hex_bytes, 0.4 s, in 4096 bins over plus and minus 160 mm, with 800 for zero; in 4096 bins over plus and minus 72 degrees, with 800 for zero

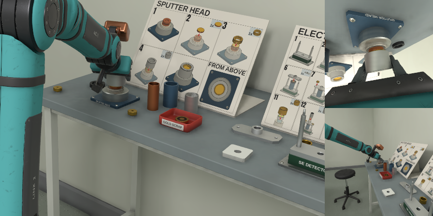R -109 527 1554, 13 60 79, -99 0 16, 57. Camera 600, 2 37 93, 100 -5 0

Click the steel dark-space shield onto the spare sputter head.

88A807860800800800920
